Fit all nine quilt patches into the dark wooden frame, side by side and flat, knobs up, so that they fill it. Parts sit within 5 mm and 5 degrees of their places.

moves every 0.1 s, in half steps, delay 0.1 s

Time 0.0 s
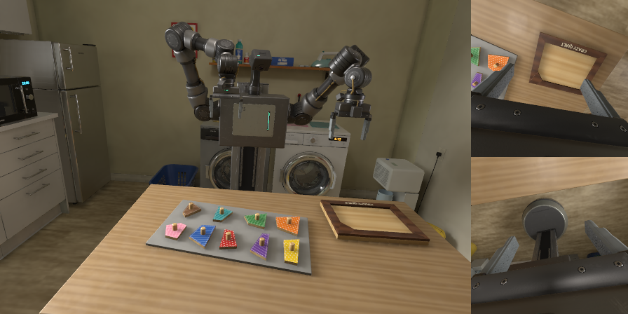C519 R485556541500600500400500498110e429474579 L600562497500600500600500502110e617492558

hold
R500496500 L500496500
R500486500e500486500 L500486500e500486500
R500472500e500470500 L500470500e500470500
R500456500e500456500 L500456500e500456500
R499446502e501452503 L499446502e497450501
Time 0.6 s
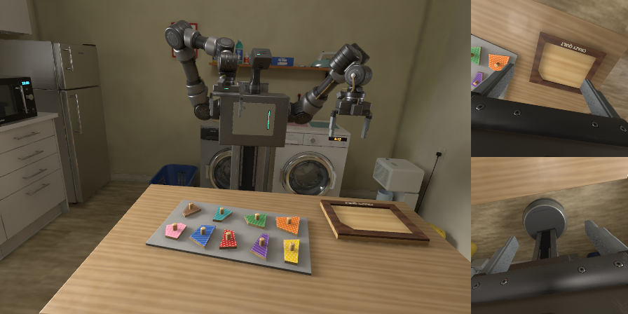C519 R485552541500600500400500498110e429469580 L600558497500600500600500502110e617487558

R499442502e500450504 L499444502e495450501
R500448500e501452503 L500448500e497452501
R500452500e501454503 L500450500e497454501
R500456500e500456500 L500456500e500456500
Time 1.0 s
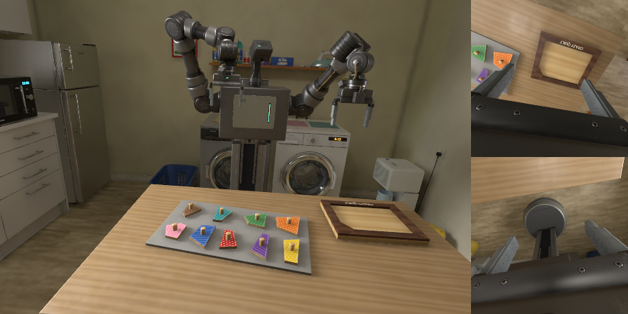C519 R484542541500600500400500498110e429460580 L600548497500600500600500502110e616477558

R500458500e500456500 L500458500e500456500
R500458500e499456497 L502458501e503456499
R500456500e501454498 L500454500e500454500
R500454500e498454499 L500454500e502454501
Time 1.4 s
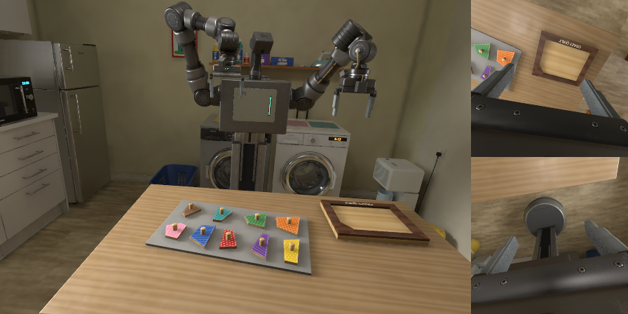C519 R485532541500600500400500498110e429451580 L600538497500600500600500502110e616468558

R499454502e500454500 L500454500e500454500
R499454502e500454500 L500454500e502454501
R500462500e500456496 L500462500e505458499
R500474500e500464493 L499474502e508468498
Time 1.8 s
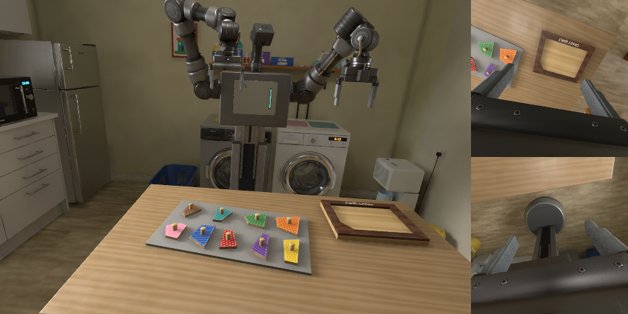C519 R484524541500600500400500498110e429442580 L600530497500600500600500502110e616459558

hold
hold
hold
hold
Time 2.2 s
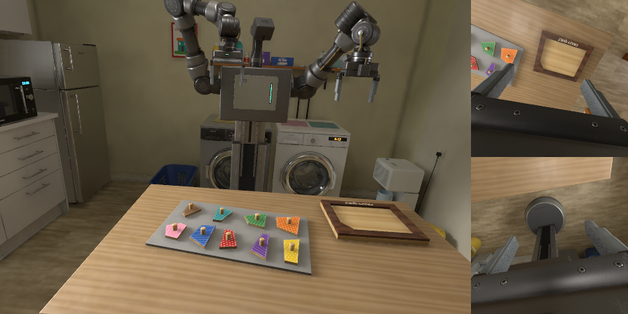C519 R485522541500600500400500498110e429440579 L600528497500600500600500502110e617458558

L500498500
hold
B501500496
B503500487
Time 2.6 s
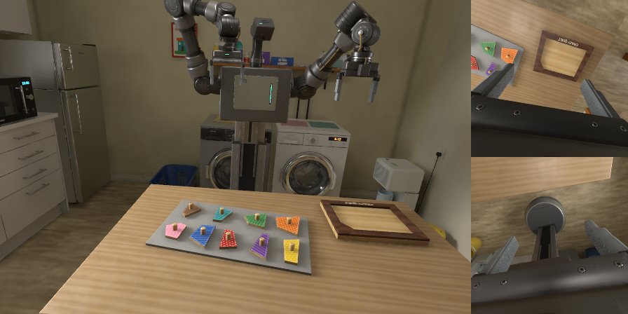C519 R484522542500600500400500498110e429440579 L600528497500600500600500502110e617458558

B506500474
L495500497 B508500461
B511500451
R496500500 B513499441
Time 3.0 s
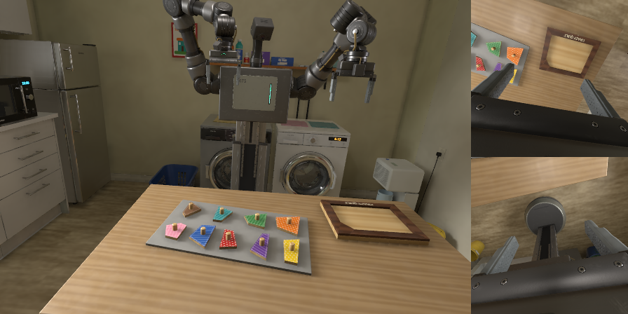C519 R477522542500600500400500507110e424440586 L588528488500600500600500493110e609458545

L496498500 B515499433
B516499426
R497500501 L496498500 B517499424
B518499420
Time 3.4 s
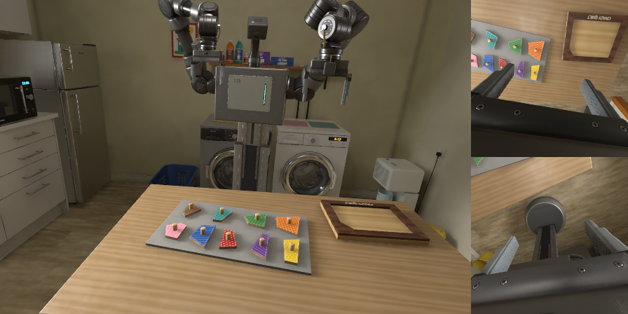C519 R459522546500600500404500526110e415440600 L557528470500600500596500474110e588457521

B518499420
B518499421
B517499426
B516499431
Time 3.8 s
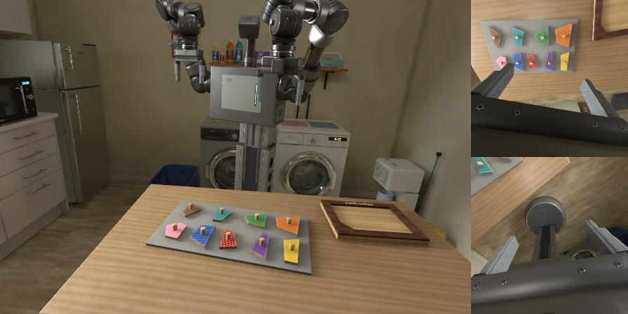C519 R440522554500600500412500548110e410440616 L518528458500600500588500452110e560458501

L503500502 B514499439
B511499449
B509499459
L504498500 B507500470
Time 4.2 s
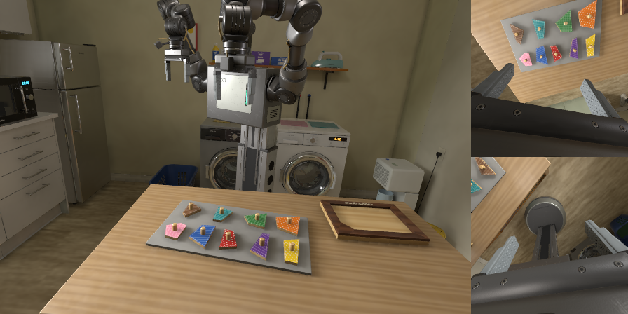C519 R427522563500600500422500562110e408440629 L487528455500600500578500438110e538458491

L504498500 B504500484
R504498498 L507498500
L507500500
hold
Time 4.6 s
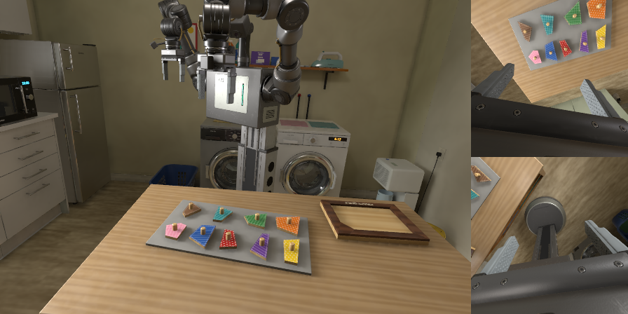C519 R424522565500600500425500566110e409440631 L480528455500600500576500435110e535457489

R502500501
hold
hold
hold
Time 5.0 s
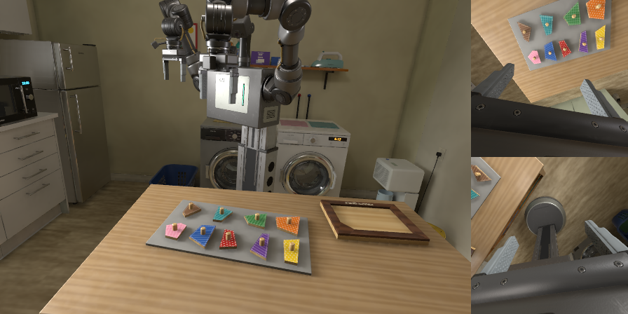C519 R425522565500600500424500565110e409440631 L481528455500600500576500435110e535458489

hold
L502504501500502500460
L498512503500504500460
L490530508500510500460
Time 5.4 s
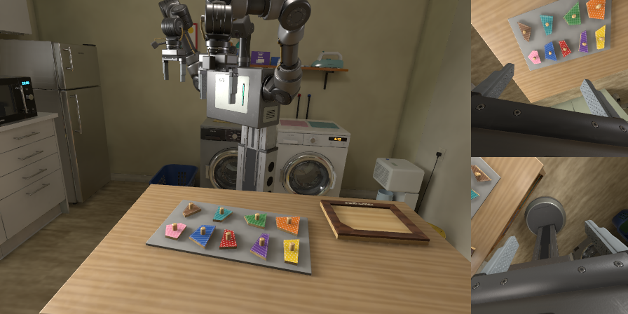C519 R425522565500600500424500565110e408440631 L481528455500600500575500434103e535458489

L485552514500516500460
L481580519500524500460
L476602525500530500466
L473618530500536500500
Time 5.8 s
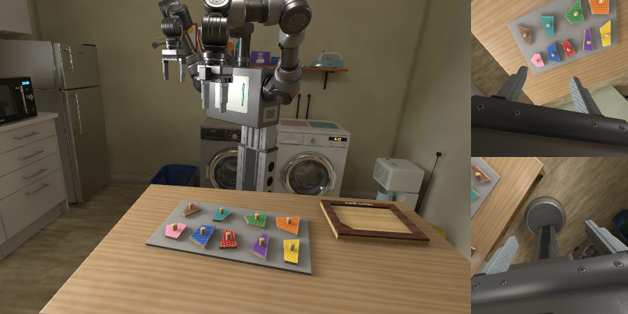C519 R425522565500600500424500565110e408440631 L478540458500600500566500425061e535464483

L470622531502538501500
L469622533501538503500
L469624533499538502500e468584455
L469624533500538500500e461586460
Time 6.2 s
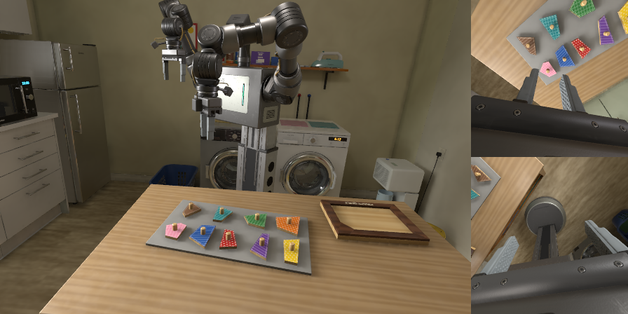C519 R425522565500600500424500565110e409440631 L472564464500600500545500411036e530478474

L470626531500538500500
L467624532500538500500
L469626533499538502500
L469624533501538503500e450590486
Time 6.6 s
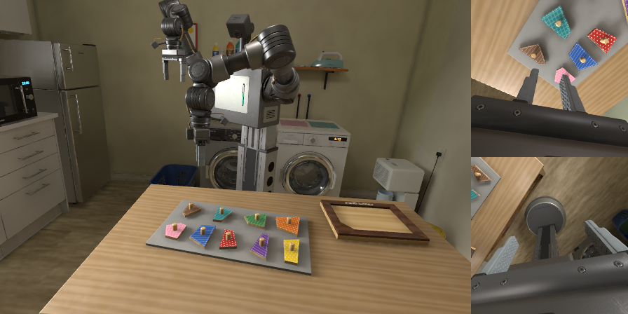C519 R425522565500600500424500565110e409440631 L466589470501600500520500402036e519494470

L472624532501538503500e452594490
L474618528500534500500
L476606525500530500500
L483580518500522500500
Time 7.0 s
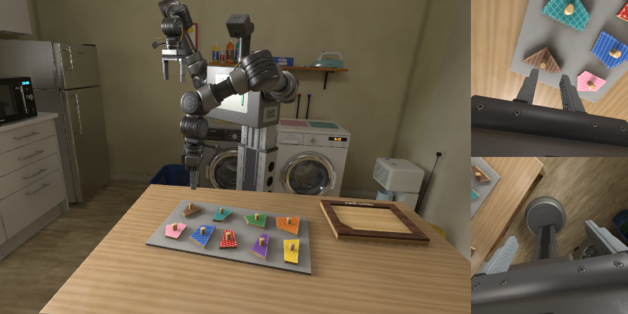C519 R425522565500600500424500565110e408440631 L460613476500600500496500400036e509511469

L490558513499514502500
L496532507499506502500
L499516502
L500506500
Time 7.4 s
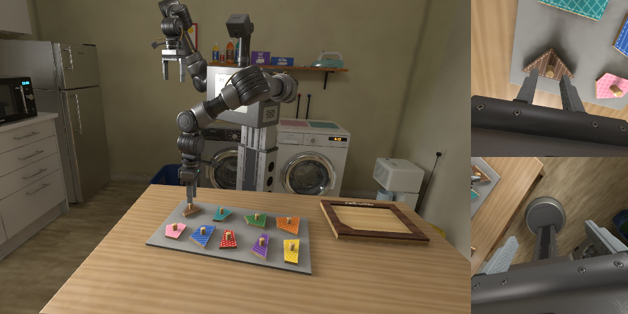C519 R425522565500600500424500565110e408440631 L458624478500600500487500401036e506517470

hold
hold
hold
hold
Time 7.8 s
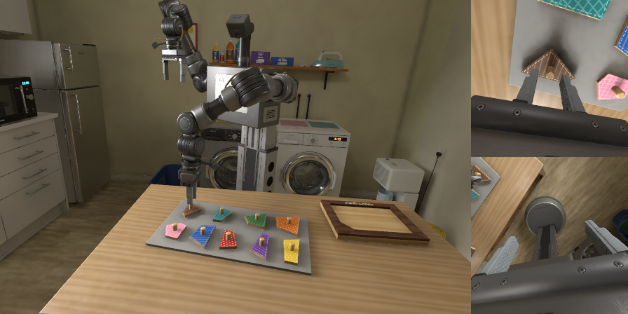C519 R425522565500600500424500565110e408440631 L458624478500600500487500401036e506518470

L498506499
L499514497
L497524498
L497528498
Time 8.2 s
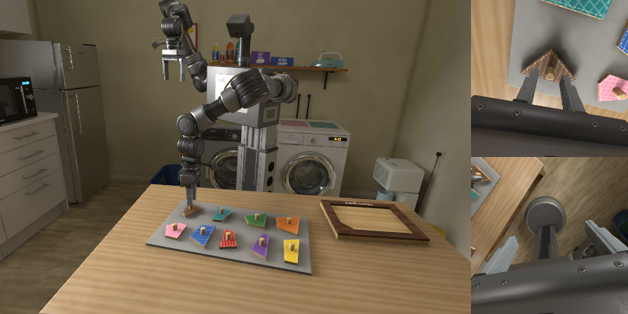C519 R425522565500600500424500565110e408440631 L458627478500600500487500401036e506520470

L498526499
L500520500
L500510500
hold
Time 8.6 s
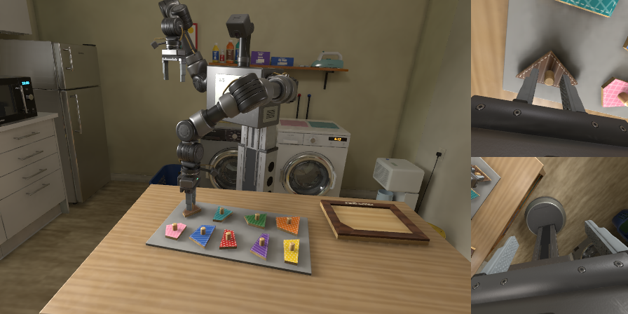C519 R425522565500600500424500565110e408440631 L457631478500600500487500401036e505523470

hold
L502500501500500500464
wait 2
L500500500
hold
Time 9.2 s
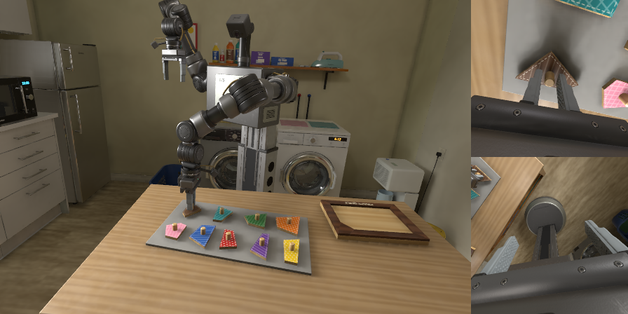C519 R425522565500600500424500565110e408440631 L457631478500600500487500401015e505523470

hold
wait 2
L500492500
L500482500
L500466500
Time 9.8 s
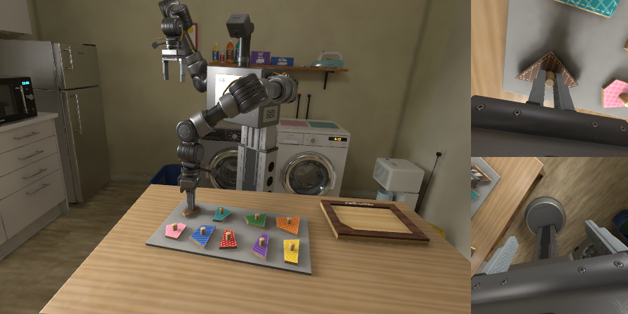C519 R425522565500600500424500565110e408440631 L457630478500600500487500401014e505522470

L504456500
L514450499
L533452499
L563460496500498500500
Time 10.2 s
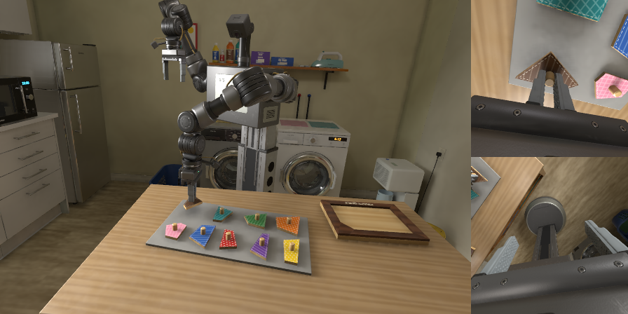C519 R425522565500600500424500565110e408440631 L460621478500600500487500401014e510515468

L592472494
L620486495501496498500e612494465
L635496492501496498500e630508466
L644500493501496498500e649524470
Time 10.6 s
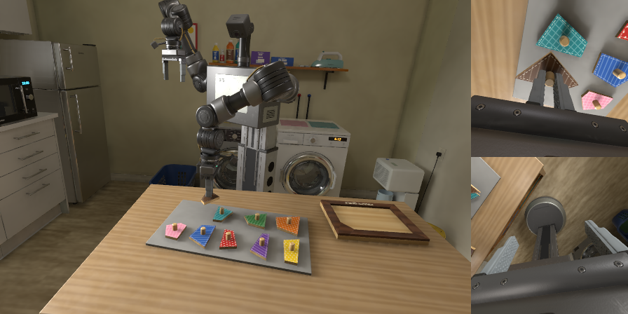C519 R425522565500600500424500565110e408440631 L482617477500600500489500401014e530513462

L644500493500496500500e652528484
L647500492500496500500e655520498
L644500493500496500500e650510511
L644498493500496500500e653512524
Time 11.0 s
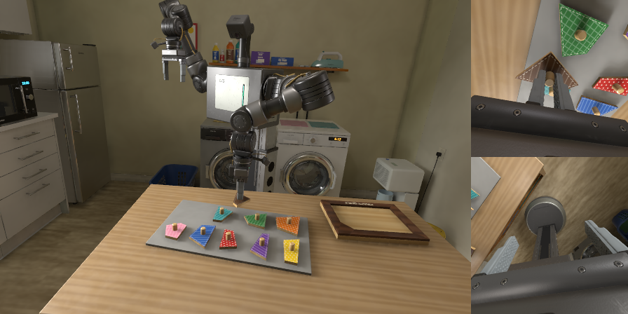C519 R425522565500600500424500565110e409440631 L510617475499600500492500400014e561517461

L643502495501496498500e664526538
L644502493501496498500
L645500491499496497500
L644500493498496499500
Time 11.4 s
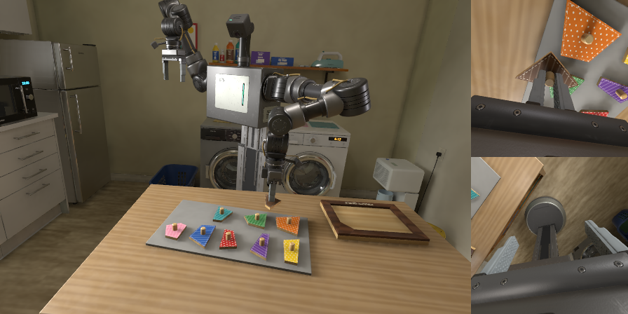C519 R425522565500600500424500565110e408440631 L539617474500600500495500400014e594522471

L643500495500496500500
L643500495500494500500
L641500494
Re500502500 L644502493499496497500e594508612
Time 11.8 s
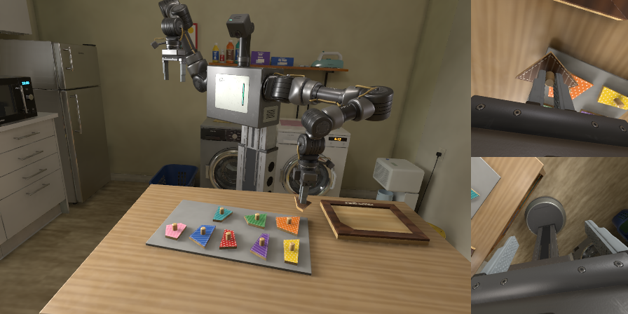C519 R425522565500600500424500565110e408440631 L567617473499600500497500400014e620529493

Re501502498 L642500492499496497500e575478601
Re502500501 L632498493499496497500e554456581
L612498492498496499500e536458564
L580500494e523474544
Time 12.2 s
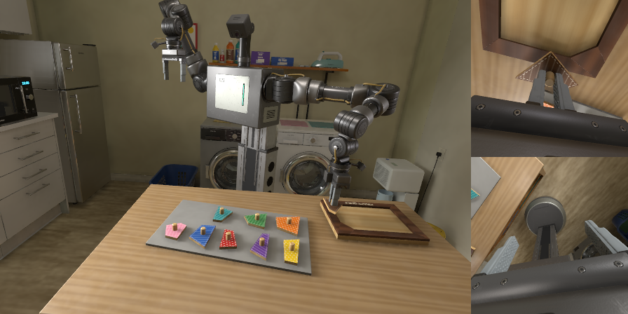C519 R425522565500600500424500565110e408440631 L593617472500600500500500400014e632523511

L551504496
L525508497500498500500
L510510499
L500510500
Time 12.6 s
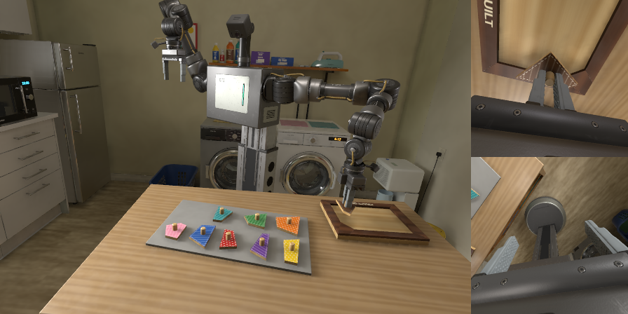C519 R425522565500600500424500565110e409440631 L600619472500600500501500400014e634522514

L497508501
hold
hold
L500500500
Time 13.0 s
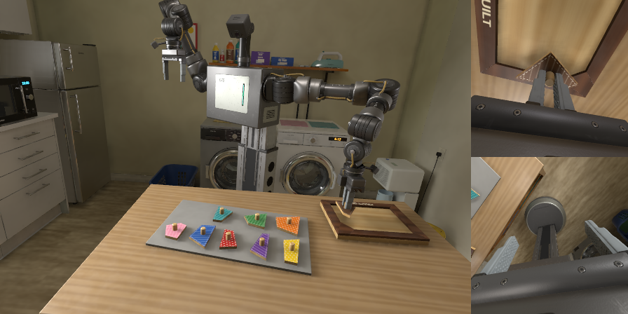C519 R425522565500600500424500565110e409440631 L600620472500600500501500400014e634522514

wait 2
L500508500
L498518499
L498526499
L498528499
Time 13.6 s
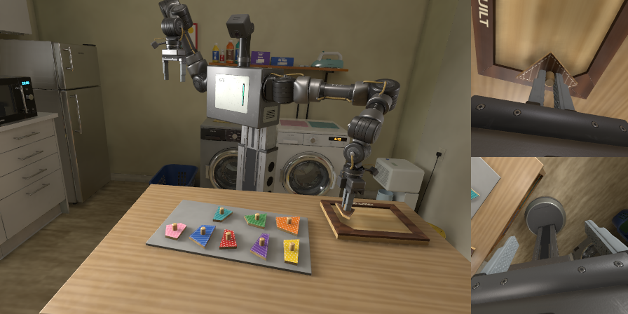C519 R425522565500600500424500565110e409440631 L600623471500600500501500400014e633523512

L500526500
L500522500
L497516501
L496512500
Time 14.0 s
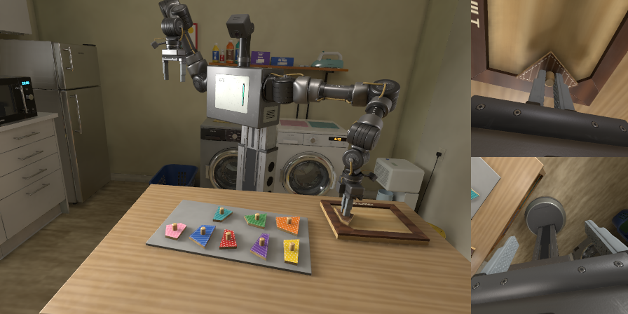C519 R425522565500600500424500565110e409440631 L600627471500600500501500400014e632523510

L497510501
L497508501
hold
hold
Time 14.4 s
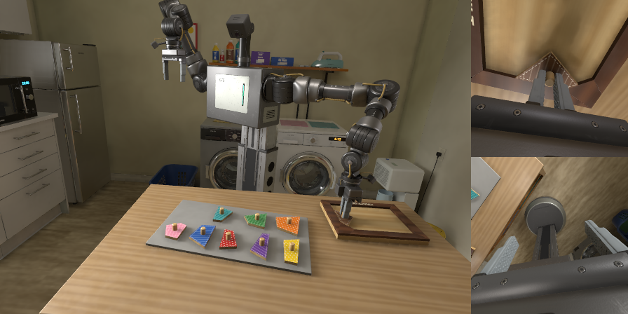C519 R425522565500600500424500565110e409440631 L599629471500600500501500400014e631524509

hold
L500500500500500500513
hold
hold
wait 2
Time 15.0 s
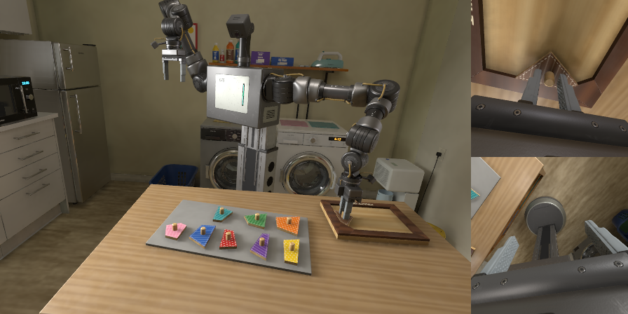C519 R425522565500600500424500565110e409440631 L599629471500600500501500400027e631524509

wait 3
L500490500
L500478500
L496464500500502500500
L487456502500504500509e508502514
L463460499500512500500e498504496
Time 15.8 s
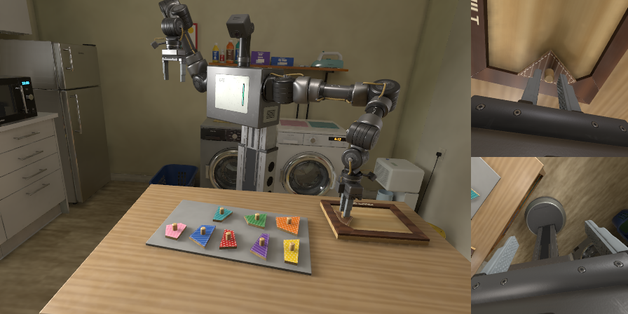C519 R425522565500600500424500565110e409440631 L599624471500600500500500400027e632523511

L438470495500520500500
L403484491500530500500
L379494488500536500500
L360500488500544500500
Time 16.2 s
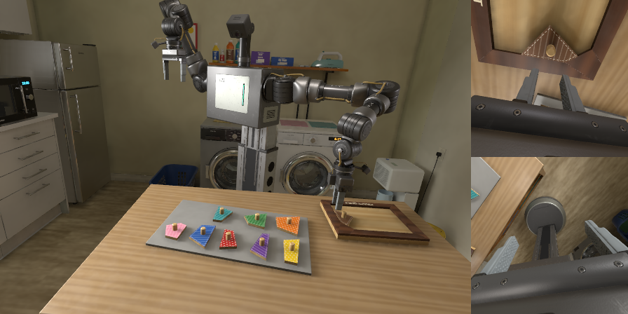C519 R425522565500600500424500565110e409440631 L585619470500600500485500401036e627524501

L355500490500546500500
L354500492500546500500
L352500490500546500500
L350500489500546500500e371518404
